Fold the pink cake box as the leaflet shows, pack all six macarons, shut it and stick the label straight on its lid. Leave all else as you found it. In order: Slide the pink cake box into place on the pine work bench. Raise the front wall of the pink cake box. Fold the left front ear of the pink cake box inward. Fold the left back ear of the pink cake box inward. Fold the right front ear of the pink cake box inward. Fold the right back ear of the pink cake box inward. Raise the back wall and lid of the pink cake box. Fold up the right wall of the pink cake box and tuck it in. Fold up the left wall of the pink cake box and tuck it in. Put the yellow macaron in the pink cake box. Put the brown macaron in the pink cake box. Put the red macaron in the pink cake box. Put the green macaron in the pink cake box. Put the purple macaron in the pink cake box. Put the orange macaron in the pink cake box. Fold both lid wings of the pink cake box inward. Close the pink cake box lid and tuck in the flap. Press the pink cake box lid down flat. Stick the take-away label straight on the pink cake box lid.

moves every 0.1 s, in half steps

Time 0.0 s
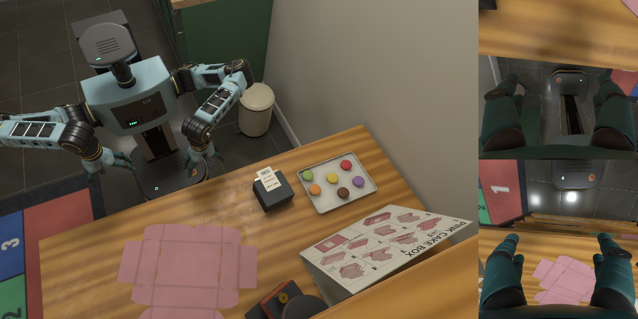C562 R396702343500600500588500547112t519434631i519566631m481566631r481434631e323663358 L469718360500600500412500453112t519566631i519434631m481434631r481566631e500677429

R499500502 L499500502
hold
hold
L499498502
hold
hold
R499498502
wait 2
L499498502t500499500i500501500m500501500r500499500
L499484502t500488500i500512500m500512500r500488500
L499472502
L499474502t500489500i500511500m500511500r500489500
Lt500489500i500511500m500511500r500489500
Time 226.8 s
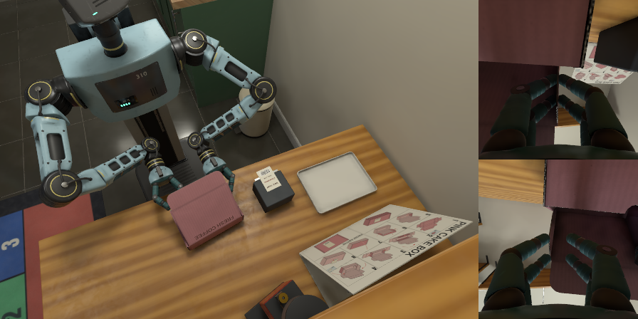C562 R445719323547517413586513549023t518480631i519520631m481520631r481480631e376676318 L492723335552512416584506553000t518506631i519493631m481493631r481506630e522683417

R508478522490482542500
R506476521490482542500
R506476521490482542500
R506476521490482542500e517452499
R508478522490482542500e518454501
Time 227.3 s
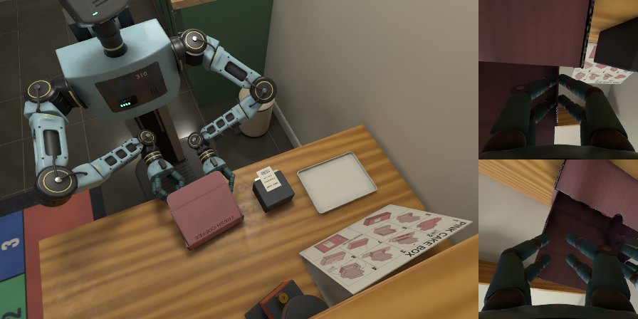C562 R446715327552525418572539557023t518480631i519520631m481520631r481480631e378667317 L492723335552512416584506553000t518506631i519493631m481493631r481506630e522683417

R506478521488484543500
R506476521490484542500
R506476521490482542500
R508476522490482542500
R508478519490482542500 Li500516491r500489495
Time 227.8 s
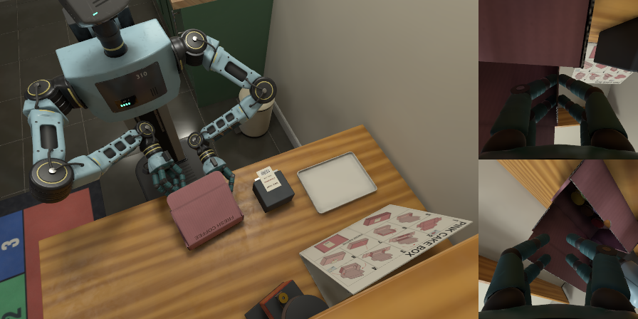C562 R448710332553536423545565561023t518480631i519520631m481520631r481480631e381658317 L492723335552512416584506553000t518506631i519493631m481493631r481506630e522683417

R508478519490484542500
R509478521490482542500
R508476522490482542500
R509472518490482542500
R513468513490484542500
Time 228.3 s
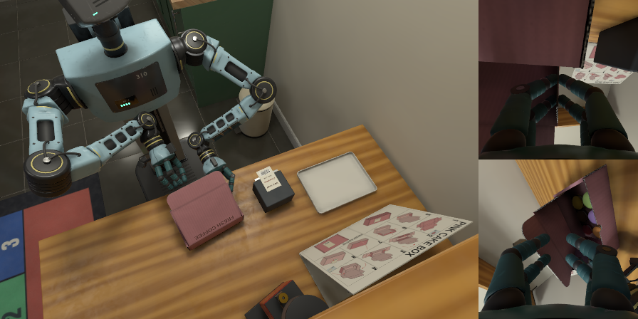C562 R450706336550546427514579559023t518480631i519520631m481520631r481480631e384650319 L492723335552512416584506553000t518506631i519493630m481493631r481506630e522683417

R522464505490484542500
R529456497490482542500
R533452494490482542500
R534448491490482542500
R528456493492486535500
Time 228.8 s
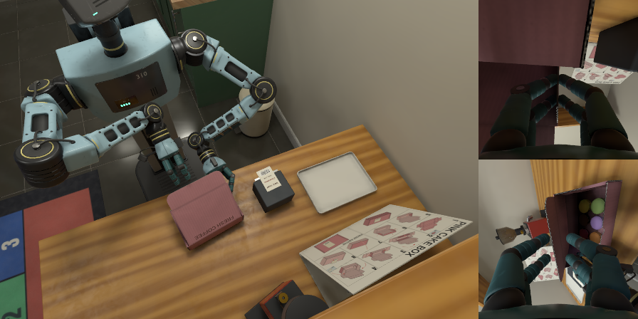C562 R456697336543555428481583552023t518480631i519520631m481520631r481480631e386640321 L492723335552512416584506553000t518506631i519493630m481493631r481506630e522683417

R517472496
hold
hold
hold
hold
R504512489499500498500
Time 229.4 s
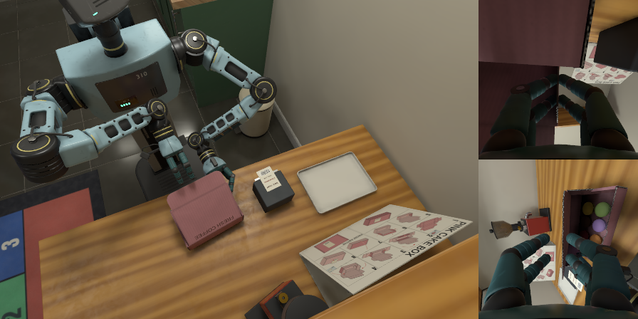C562 R458693335541557429472582550023t518480631i519520631m481520631r481480631e386637323 L492723335552512416584506553000t518506631i519493630m481493631r481506630e522683417

R511526478496498498500e503506500
R516536469495498497500
R516536469495498497500
R511526478
R504514489499500498500
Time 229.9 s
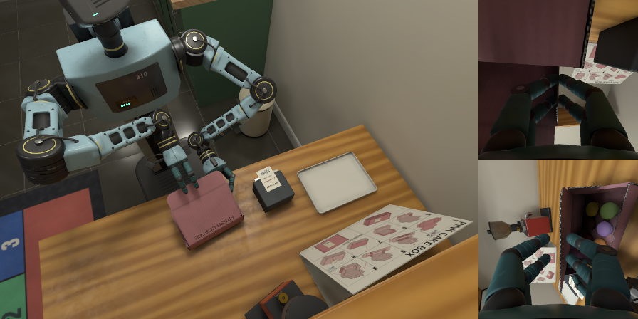C562 R462700330542554427473584547023t518480631i519520631m481520631r481480631e387640322 L492723335552512416584506553000t518506631i519493630m481493631r481506630e522683417

R500504497499500498500
Rt500504500i500496500m500495500r500505500
hold
Rt500504500i500496500m500495500r500505500
Rt500504500i500496500m500495500r500505500
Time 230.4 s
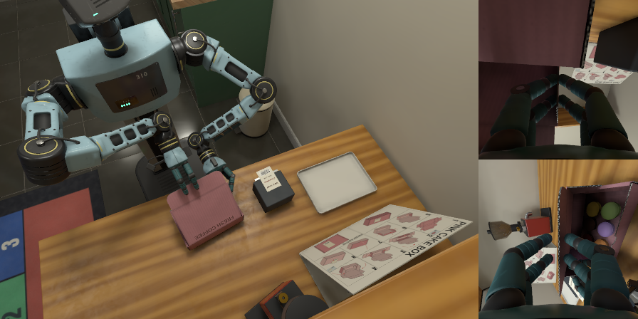C562 R462700329543554427473584546017t518484631i519517631m481516631r481484631e387640322 L492723335552512416584506553000t518506631i519493630m481493631r481506630e522683417

Rt500504500i500496500m500495500r500505500
Rt500504500i500496500m500495500r500505500
Rt500504501i500496501m500499500r500505500
Rt500504500i500496500r500505500
Rt500505500i500495500r500505500
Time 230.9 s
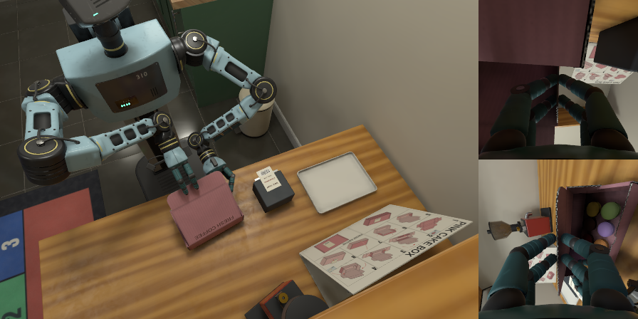C562 R462700329543554427473584546005t518490631i519511631m481512632r481491631e387640322 L492723335552512416584506553000t518506631i519493630m481493631r481506630e522683417

Rt500505500i500500499r500505500
R498500501t500501500i500497499m500496499r500502499
R495508507492500496500t500503498i500491496m500490496r500507496
R490520513482500491500t500508495i500483492m500483492r500514492
R488530517476500486500t500510494i500481491m500482491r500517490
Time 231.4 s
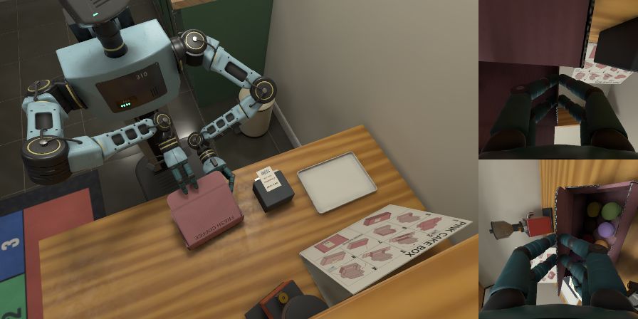C562 R461702330544550425475587543000t518494630i519508630m481508630r481495630e389641323 L492723335552512416584506553000t518506631i519493630m481493631r481506630e522683417

R490536516472500484500m500484492
R492540512471500483500i500484492
R495544507468500482500
R498544501468500482500
R499536498473500486500r500516492
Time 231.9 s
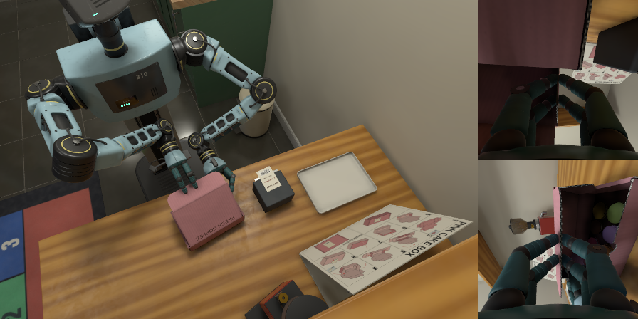C562 R460709332549526417487597523000t518495629i519508630m481508630r481495629e400648328 L492724335553512416584506553000t518506631i519493630m481493631r481506630e522683417

R498516501487500493500
R495492504501500502500
R497480505511502507500
R495476507515502509500
hold
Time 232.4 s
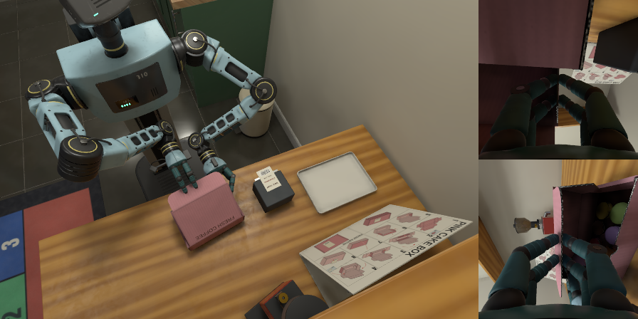C562 R460708333549525416488597521000t518495629i519508631m481508630r481495630e400649328 L492724335552512416584506553000t518506631i519493630m481493631r481506630e522683417

R497490503505500503500t500508497i500483491
hold
hold
hold
Lt500492497i500512494m500512495r499492497
Lt500497499i500504498m500504498r500497499
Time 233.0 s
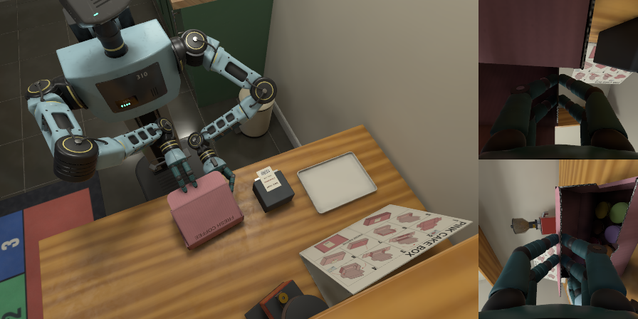C562 R460707333548527417486596524000t518495629i519508631m481508630r481495630e399647328 L492723335552512416584506553000t518506631i519493630m481493631r481506630e522683417

Lt500501500i500499500m500499500r500501500
Lt500503500i500497500m500497500r500503500
Lt500505500i500495500m500495500r500505500
Lt500512499i500489500m500489499r500513500
Lt500512499i500491500m500490500r500510500
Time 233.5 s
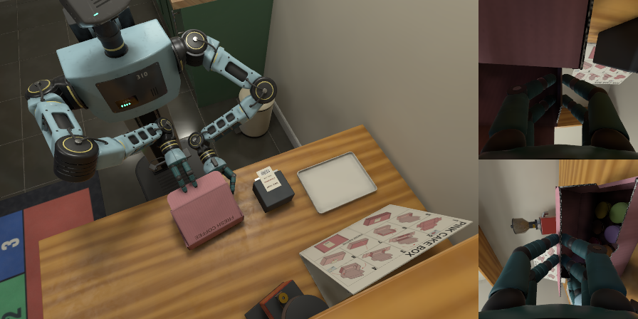C562 R460707333548527417486596524000t518495629i519508631m481508630r481495630e399648328 L492724335553512416584506553010t518513631i519487631m481487631r481512630e522683418

Lt500509499m500494500
L497498503t500502500
Lt500498500
Lt500498501r500500501
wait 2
Rt500507496i500482490
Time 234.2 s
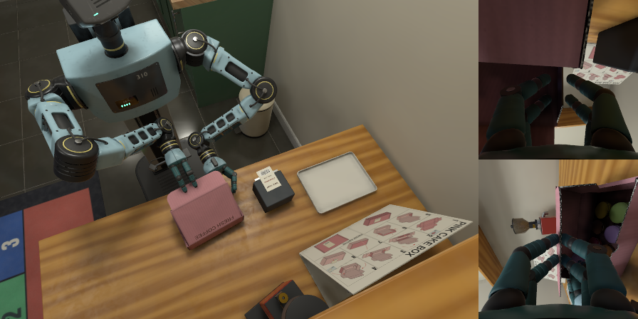C562 R460707333548527417486596524000t518495629i519508630m481508630r481495630e399648328 L492723336552512416584506553022t518520631i519481631m481481631r481519631e522683418

L492498509
L474500538
L456500569e495516507
L456498569e495520509
L473496555503500500500e500516523
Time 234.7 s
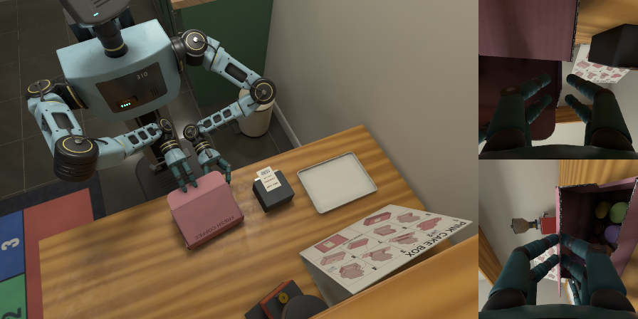C562 R460707333548527417487596524000t518495629i519508630m481508630r481495630e399647328 L486723345552513416584506553022t518519631i519481631m481481631r481519631e521685419

L522490546509504505500e526484571
L569484547517510512500t500496500i500503501m500503501r500496500e549438625
L598478542524514517500t500496499i500504499m500504499r500494498e553402658
L601478529529516520500t500496500i500503500m500503500r500497500e533396659
L580482500532514523500t500496499i500505498m500505498r500494498
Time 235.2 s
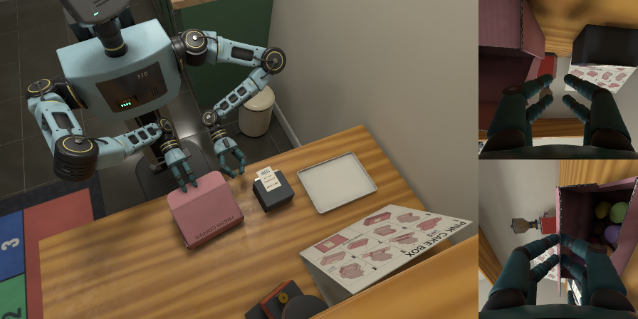C562 R460707333548527417487596524000t518495629i519508630m481508630r481495630e399647328 L502721353543531415588507547014t518515631i519485631m481485631r481515631e529673443

L556484470534512526500t500501500i500499500m500499500r500501500
L541486449535512528500t500500501i500500501m500500501
Rt500507497r500516491 L534486440535512528500t500501500i500499501m500499501r500502501
L532486438537512527500
L532486438537512527500
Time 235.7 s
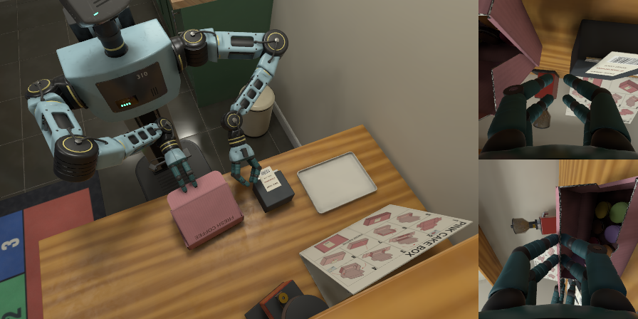C562 R460707333548527417487596524000t518495629i519508630m481508630r481495630e399647327 L511719342527560424590512542014t518515631i519485631m481485631r481515631e530663449

L532486438537510527500
Re499500498 L531488437535510528500e501458435
L531488437535510528500
L530488435537510527500
L514490432538510526500
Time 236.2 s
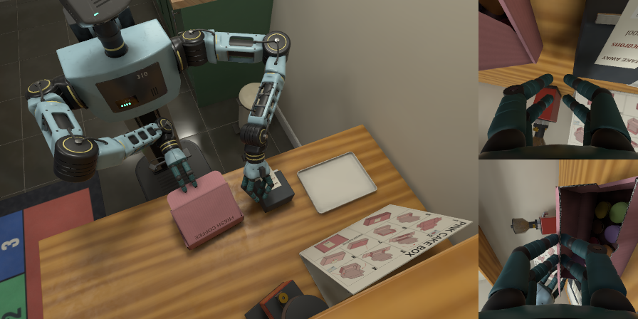C562 R460707333548527417487596524000t518495629i519508630m481508630r481495630e399648327 L519718329508581442590519540014t518515631i519485631m481485631r481515631e530655435

L491494425537508524500
L454502421536504520500
L422508419537502517500
L400516421537500511500e429500354
Rt500506498i500482490m500484491 L390518421535498508500e413502360
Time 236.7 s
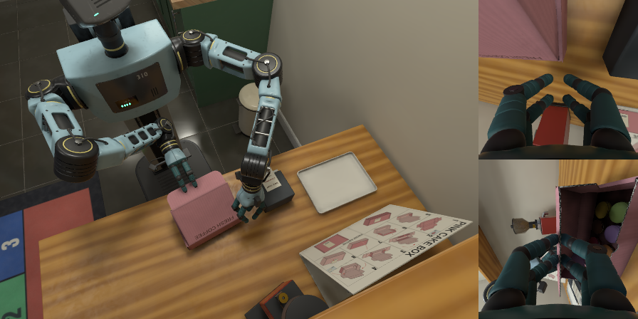C562 R460707333548527417487596524000t518495629i519508630m481508630r481495630e399648327 L507720312495594467588520543014t518515631i519485631m481485631r481515631e522653408

L387520424533496506500
L388520428531496506500
L396524445527498504500
L411530466521498504500
L442524485
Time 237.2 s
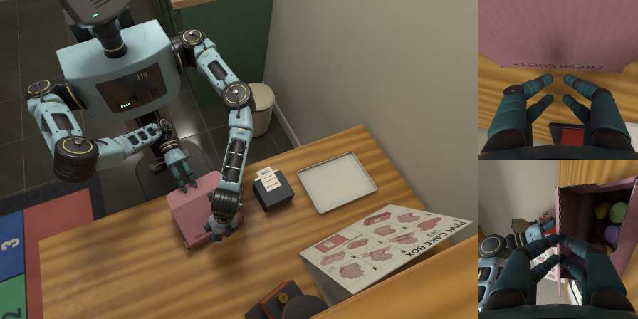C562 R460707333548527417487596524000t518494630i519507630m481508630r481495630e399648328 L485726300491599488586514548014t518515631i519485631m481485631r481515631e500658383

hold
L493502501500500500500
L498500501
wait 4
L500498503
hold
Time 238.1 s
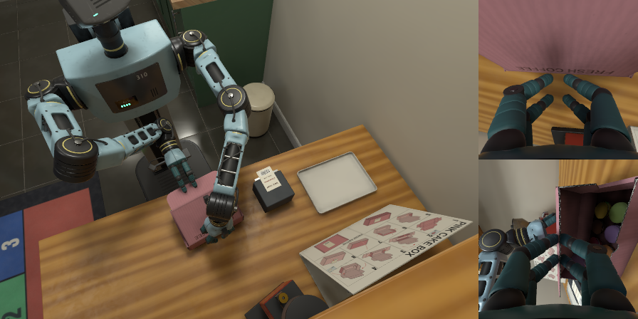C562 R460707333548527417487596524000t518494630i519507630m481508630r481495630e399648328 L483727299491599489586514549014t518515631i519485631m481485631r481515631e497659381

L501498504
hold
L500498503
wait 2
L494506505
R498502501497500500500 L491512508
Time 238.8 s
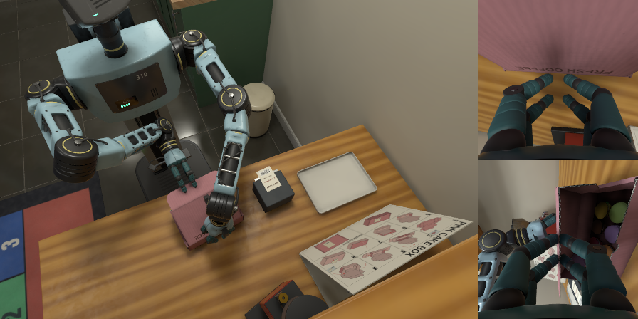C562 R460707333548527417487596524000t518494630i519507630m481508630r481495630e399648328 L484727299491599489586514549014t518515631i519485631m481485631r481515631e497659381

R496518501491500495500 L491512508
R496534501481500489500
R496540498474500487500 Lt500500501
R501540494474500487500t500505498i500486493m500488494r500512494 Lt501500501
R499538496482500491500t500502499i500495498m500496498r500504498
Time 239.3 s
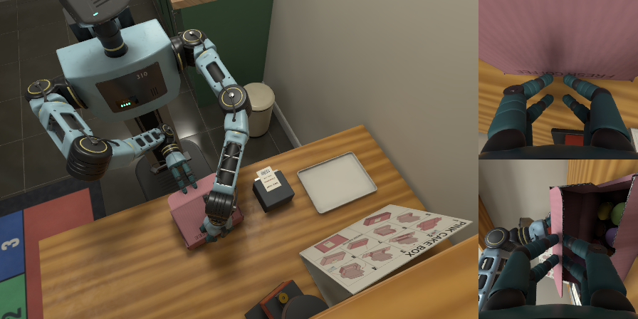C562 R460712333550513414494599511000t518494630i519508630m481508630r481495629e405654331 L483728300491599488586514549013t518514631i519485631m481485631r481515631e497660381

R497536497t500499500i500501500m500501500r500499500
R497532500t500496500i500502499m500502499r500497500 L495504504
R499528498504500502500t500498500i500500499m500499499r500499500 Lt501501501
R499528496507500505500t500497500i500501499m500501499r500498500
R499530496509500505500t500490501i500508500m500508500r500489501e499504498
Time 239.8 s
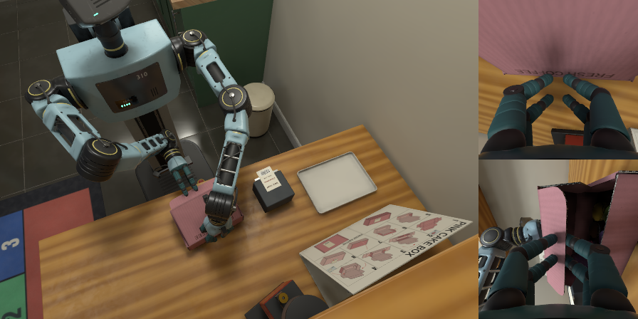C562 R460719333550510414495600509005t518491629i519512631m481512631r481491629e407660333 L483728300491599488586514549013t518515631i519485631m481485631r481515631e497660381

R499532496511500507500t500488502i500510500m500510500r500488502 L495504504t502501500
R499530496511500507500t500489501m500509500r500489501
R499526498512500506500t500490501i500504500m500504500r500490501 L494504505t502502500
R497524500513500507500r500493500 L495504507
R497524503513500507500t500498500i500499500r500498500 L495506507
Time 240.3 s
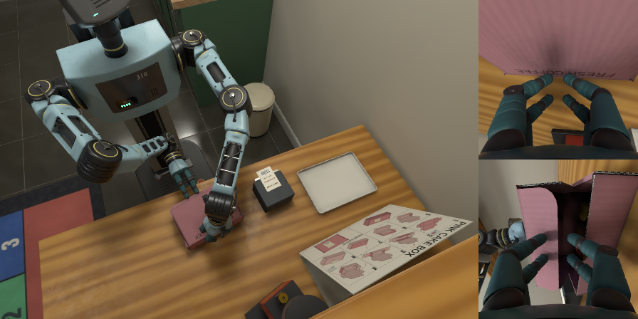C562 R460725333550519415491598516031t518475631i519521631m481522631r481475631e406661333 L483728300491599489586514548014t519515631i519485631m481485631r481515631e498659381

R497526503515500509500t500507498i500492498m500493498r500510498 L495506507
R497530503523500512500t500513497i500485495m500486496r500519495 L495508507t501502501
R495534504531500519500t500515496i500481493m500481493r500522493 L495508509
R495534507533500519500i500487495m500486495r500516495 L495508509
R495530509531500516500t500492503i500512504m500511504r500490504 L495508509t500502501
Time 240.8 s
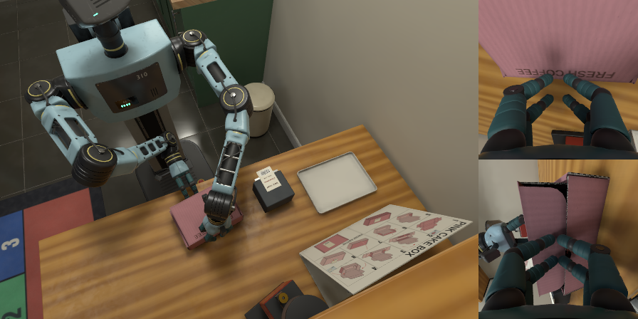C562 R459732334547537420481593532000t518490627i519504625m481506626r481493626e403661330 L482729301491599488586514548014t519515631i519485631m481485631r481515631e498660382

R493522511523500512500t500487505
R492518512518500509500t500485505i500518506 L495508507t500502501
Rt500489503i500508502 L495508507
R497504503505500503500
Rm500501500
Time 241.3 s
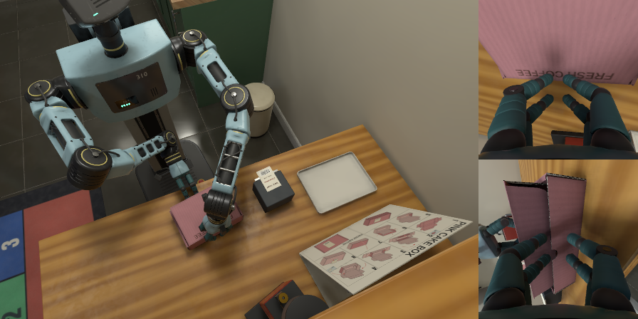C562 R458736336544549425475587543029t518476632i519521631m481520631r481480631e401661328 L482729302491599489586514549013t518514631i519485631m481485631r481515631e499660382

R500500500
Rt500498501 Lt502503502
Rt501499500
R497498505 Lt502504502
R490498516t500500499 L494510505
R468490518501500502500 L488496514
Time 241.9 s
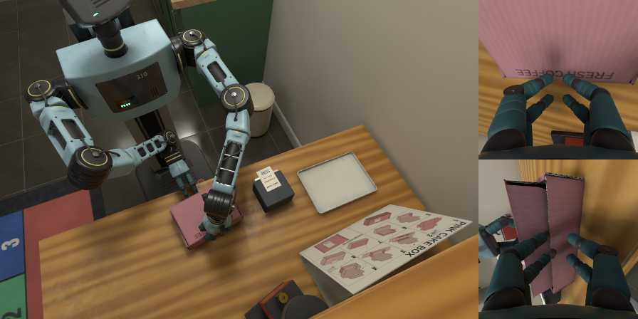C562 R457736337544550425475587543028t519477632i519521631m481521631r481479631e401662328 L482729302491599489586513549013t519514631i519485631m481485631r481515631e499659382

R439476508505500503500t499500500e491492492 L479474535e528472519
R419460483513500507500t500502500 L467458558t501504501e546454535
R415448455523500512500 L456452579t500500499
R420440436528500516500t500502500 L449474587t499498499
R424436425531500519500 L452510584
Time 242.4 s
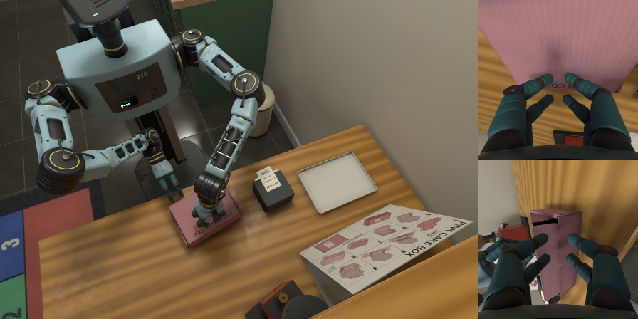C562 R442729332540560431470580552027t519478631i519521631m481521631r481479631e386649320 L475723313491599488586514549016t520517632i519485631m481485631r481515631e508652389

R440446438527500514500 L463534566
R466466464 L477540542
R486484486 L489536522t500499500
L496532511e496510495
L499526506
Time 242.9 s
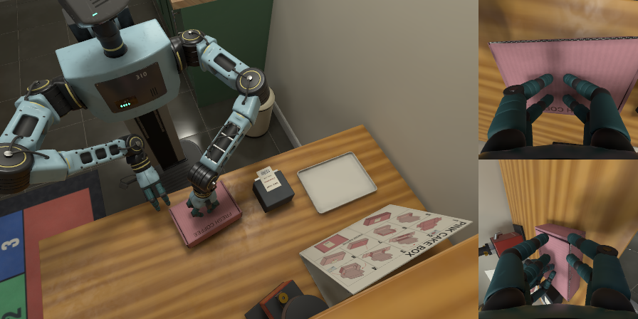C562 R435722324536570439465571561026t518479631i519521631m481521631r481479631e368639317 L470730322491599488586514549013t519514631i519485631m481485631r481515631e511653392

hold
Lt500501500
Lt500502500
hold
Lt500503501
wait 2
L503464507t500517501i500487500m500487500r500514500
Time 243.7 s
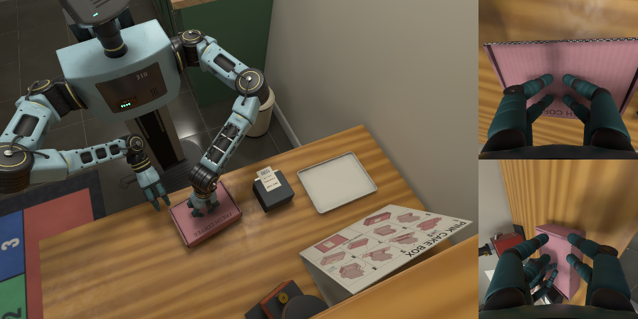C562 R435722324536570439465571561026t518479631i519521631m481521631r481479631e368640317 L470731322491599489586513549013t519514630i519485631m481485631r481515631e510653392

L512428518t500522501i500486500m500486500r500518500
L538422544501500502500t500515500r500514500
L563444572504500502500t500503500r500505500e555472574
L581470591505500503500t500497500e561480592
L587482599505502503500r500499500
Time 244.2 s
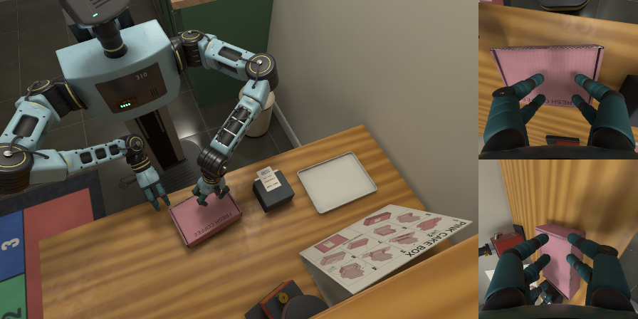C562 R435722324536570439465571561026t518479631i519521631m481521631r481479631e368639317 L479720332490599490586514549044t519531631i519471631m481471631r481530631e519647404

L589488601507502502500t500498500
R498500501 L584488594507502502500
L558492569
L530496537
hold
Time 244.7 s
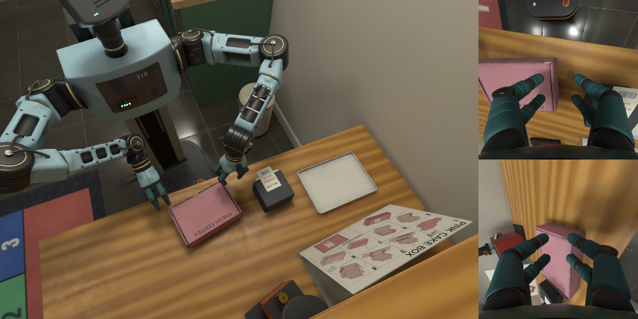C562 R435722324536570439465571561026t518479631i519521631m481521631r481479631e368639317 L494718349488599492586514548042t519529631i519471631m481471631r481529631e527648423

hold
hold
hold
R500494503 L500494503
R498482501e500484500 L500480503e499480498
